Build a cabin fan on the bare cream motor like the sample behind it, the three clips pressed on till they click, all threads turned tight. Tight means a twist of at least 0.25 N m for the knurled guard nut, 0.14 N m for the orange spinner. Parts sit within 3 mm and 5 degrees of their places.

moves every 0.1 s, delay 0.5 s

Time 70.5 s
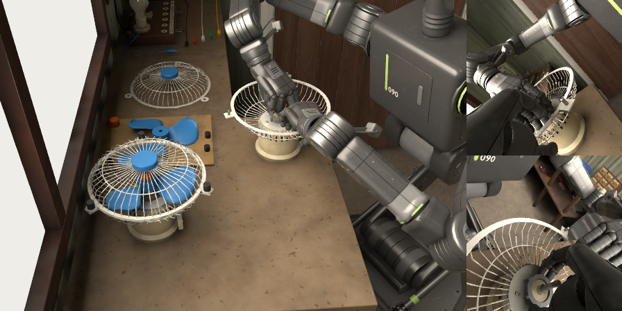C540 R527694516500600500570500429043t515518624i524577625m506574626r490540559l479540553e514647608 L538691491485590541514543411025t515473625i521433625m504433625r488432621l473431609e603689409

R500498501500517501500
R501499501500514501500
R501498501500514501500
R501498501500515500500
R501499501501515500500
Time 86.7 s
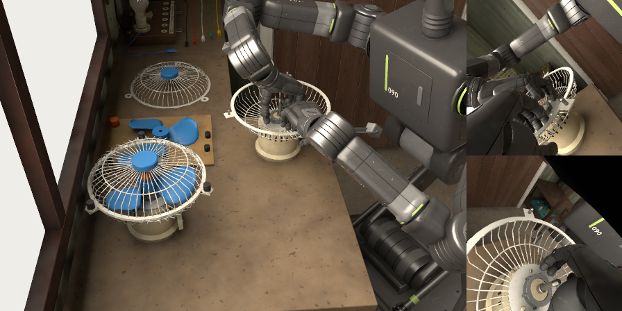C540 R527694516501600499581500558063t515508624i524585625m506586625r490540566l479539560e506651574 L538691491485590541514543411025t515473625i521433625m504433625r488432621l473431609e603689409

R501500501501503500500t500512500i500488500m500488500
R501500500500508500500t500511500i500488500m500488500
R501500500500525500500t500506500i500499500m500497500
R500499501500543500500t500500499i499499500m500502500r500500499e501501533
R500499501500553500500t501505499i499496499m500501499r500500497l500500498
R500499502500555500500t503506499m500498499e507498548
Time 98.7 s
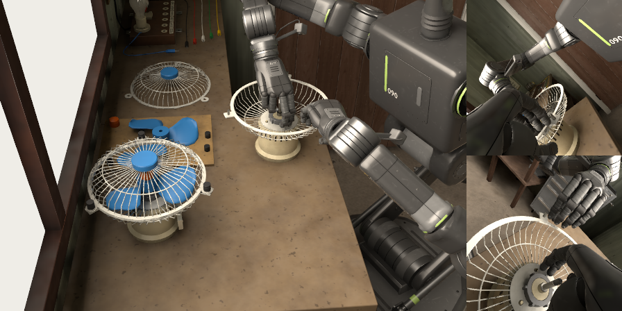C540 R527694517500600500542500409063t515508625i524586626m506585626r490541565l478540558e517652616 L548686488484586548508550414025t515473625i521433625m504433625r488432621l473431609e612691405

hold
Rm500498500
Rt500506500i500494500m500493500
R501499500500501500500t500511500i500489500m500488500
R501499500500503500500i500489500m500488500
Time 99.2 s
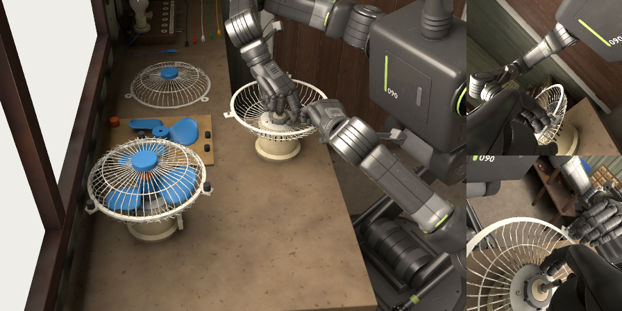C540 R527694517500600500572500431063t515508625i524586626m506585626r490540566l479539560e512655607 L549686488483586548508550414025t515473625i521433625m504433625r488432621l473431609e612691405

R501499501500505500500t500510500m500494500
R501499501500511501500t500500499i500499499m500499499
R500500501500517501500t501506499i500496499m500496498r500501498l500501498
R501499501500521500500t502512497i499493498m499492497r500500497l501500497
R500499501500521500500t502515497i499493499m499490497r500500497l501500497
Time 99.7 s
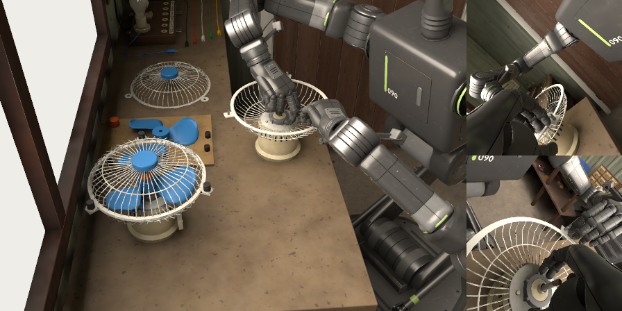C540 R527694517500600500571500430048t515515625i524578626m506577626r490540566l479539560e512655607 L548686487484586548508550414025t515473625i521433625m504433625r488432621l473431609e612691405

R500499500500520500500t503516497i499491499m499488497r500500497l501501497
R500499500500519500500r500500497l501500498
R500499500500516500500m499488497r500500497l500500498
R500499500500498500500r500500497l500500498
Rt505515498l500500498
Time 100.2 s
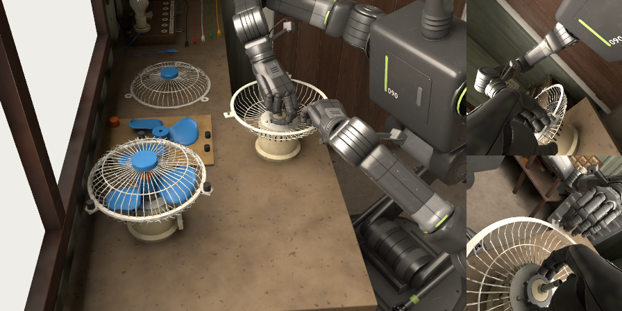C540 R527694517500600500552500415043t514518624i523575625m507576625r490540564l479539557e514654612 L549686487484586548508550414025t515473625i521433625m504433625r488432621l473431609e612691405

Rm498488497r500501497l500501498
hold
hold
Rt502513498i500494499m499491498l500501499
R500499501500500500500t501505499i500498499m500497499l500500499
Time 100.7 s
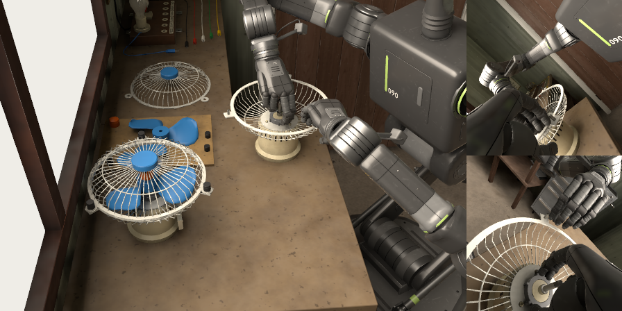C540 R527694517500600500538500408041t514518624i523574625m508575625r491540559l479540554e516654615 L549686487483586548508550414025t515473625i521433625m504433625r488432621l473431609e612691405

R501499501500499500500t500499500i500501500m500501500r500500501l500500501
R501499501500498500500i500501500m500501500l500499501
R501499501499495500500t500498500i500501500m500501500
R501499500499492500500t500498500i500502500m500502500
R501499500500493500500t500495500i500505500m500505500l501500501 L500499500
R501500500500495501500t500492500i501510500m499508500r500499503l501499502
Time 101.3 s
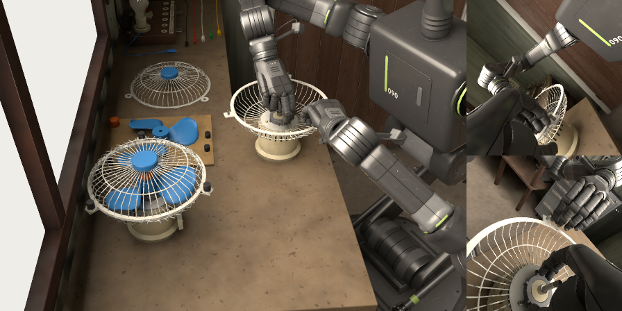C540 R527694517500600500540500408042t515518624i523575625m507575625r491541557l478541552e515654614 L548686487484586548508550414025t515473625i521433625m504433625r488432621l473431609e612691405

Ri501509500r500498503l501498503 L500499500
Ri501504500r500500505l500499505
hold
Ri500499500r499501503
Rr499500502
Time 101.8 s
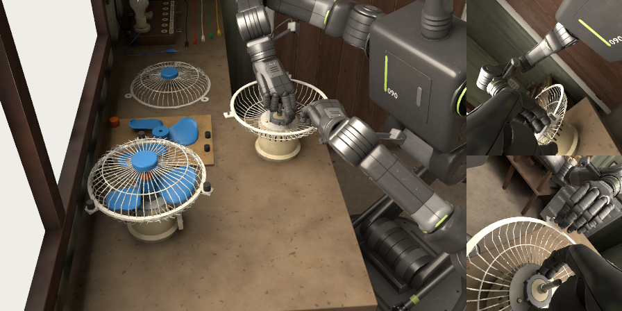C540 R527694517500600500547500412049t515515624i523579625m508579626r491541558l478540553e515655613 L548686487484586548508550414025t515473625i521433625m504433625r488432621l473431609e612691405

R501499500500501500500t500507500i500494500m500494500r500500502l500500501
R501499500500503500500t500513500i500489500m500489500r500500502
R501499500500505500500i500488500m500488500
R501499500500506500500t500501500i500499500m500499500
R501499501500507500500t500504500i499497500m500500499r500500499
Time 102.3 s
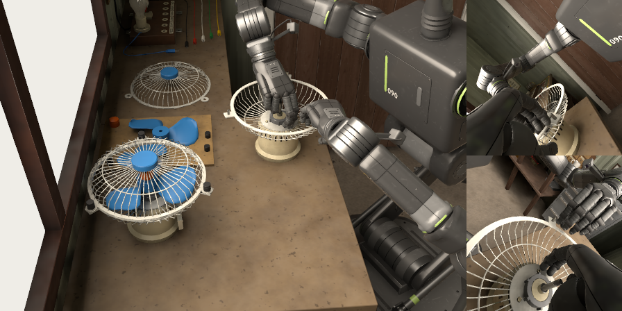C540 R527694517500600500549500413062t515508624i524586625m507585626r490540564l479539558e515655613 L548686487484586548508550414025t515473625i521433625m504433625r488432621l473431609e612691405

R501499501500510500500t501506499r500500498l501501498
R501499500500511500500t501509499i499494499m499495499r500500497
R500499500500512500500t501510499i499493499m499493499l501501498e504494505
R500499500500512500500t501511498i500494499m499491498r500501498l500500498
R500499500500512500500t502512498m499490498r500501498
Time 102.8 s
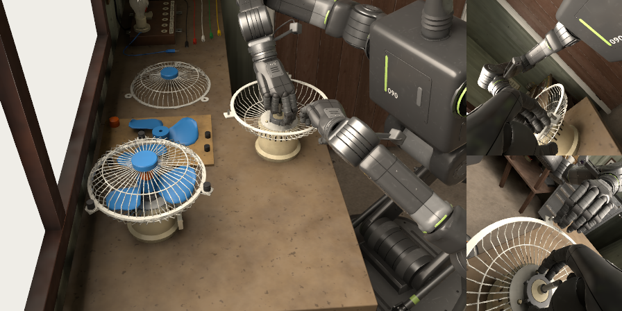C540 R527694517500600500543500410047t515516624i524579626m507577626r490540566l478539559e515655614 L548686487483586548508550414025t515473625i521433625m504433625r488432621l473431609e612691405

R500499500500512500500t503513498m499489498r500501498
R501499500500512500500t505514498i499496500l500501499
R501499500500511501500t506516497i499495499m500488497r500500498
R501499501500508501500
R501499501500506500500t507518497i499494499m499487497l500500499
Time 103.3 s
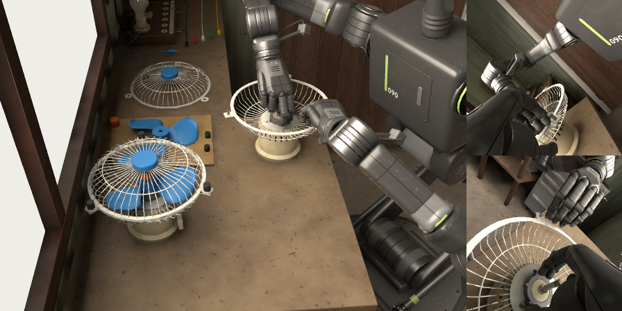C540 R527694517500600500525500403043t513518624i524574625m507578626r490541563l479540556e517653617 L548686487483586548508550414025t515473625i521433625m504433625r488432621l473431609e612691405

R502499501500504500500t507519497i498493499r500501499
R504499500500504500500t507521495i498489498m500490497
R504499500501504500500t507522495i498488498l501500499
R503499500501506500500t508523495i498487498m500489497r500500499
R503499500500508500500t509524494
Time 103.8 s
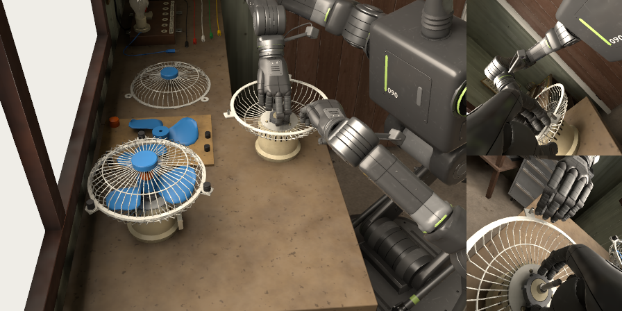C540 R527694517499600499509500400041t512519624i524575625m506576625r490541560l478541555e518652618 L548686487484586548508550414025t515473625i521433625m504433625r488432621l473431609e612691405

R504499500500510500500t510526494i498487498m500488497
R504499500500512500500t511527493i498487497m500487496r499501499l500501499
R503499500500511500500t513528493i498486497 Li501499501
R503499501500508499500t515529492m500486495 Li501498501
R503499501500506499500t517530491i497486497m499485495r500500499l500500499
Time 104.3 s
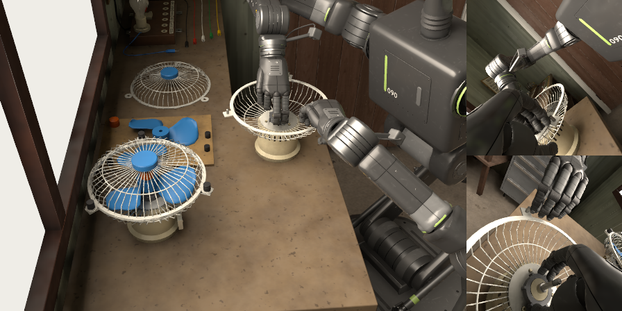C540 R526694517500600500500500400039t511520624i524574625m506573625r490542559l479540554e518652618 L548686487484586548508550414025t515473625i520434625m504433625r488432621l473431609e612691405

R501499500500498501500t518531491i497485497m499484495 L502499500
Rt519532490r500500499 Li501497501
R502500500t519533489i497484496m499483494r500501499 L502499501i501496501
Rt519534489i497483496
hold
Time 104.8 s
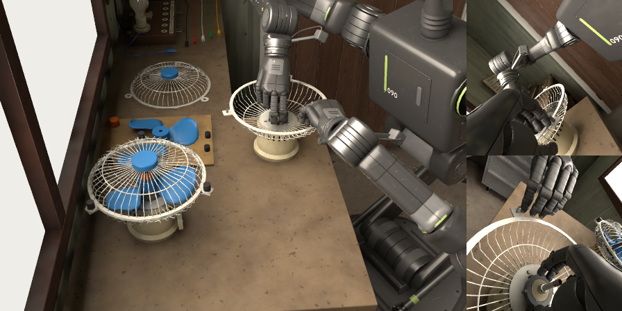C540 R527694517500600499485499401038t507521623i525573625m507574625r490542558l478541553e519651619 L548686487483586548508550414024t515473625i521435625m504433625r488432621l473431609e612691405

Rt520531490i497484496m500484495r500500499l500501499 Li501496500
Rt521528492i497486497m500486496
Rt519525493i497487497m500487496
Rt518524494i497488497m499488496 Li501495501
Rt517522495i497489498m499489497
